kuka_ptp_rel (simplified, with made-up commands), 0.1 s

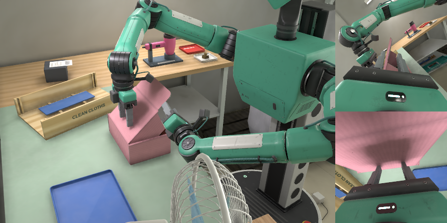R joints 117 26 -118 84 -65 78 55, 658 -146 129, 0 0 -100, 10 99 0, 59. L joints 100 36 -115 96 -149 -53 13, 561 -14 197, -25 -96 11, -68 10 -72, 34. Torso joints 510. Base. Camera 1077 761 733, -47 -72 -50, -83 55 -1

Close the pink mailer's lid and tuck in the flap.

R: PTP_REL {A1 0.04, A2 0.01, A3 0.02, A4 -0.01, A5 0.03, A6 0.05, A7 -0.02}
R: GRIP(58.8)
L: PTP_REL {A1 0.34, A2 -0.52, A3 -0.62, A4 -0.51, A5 0.40, A6 -1.30, A7 -1.18}
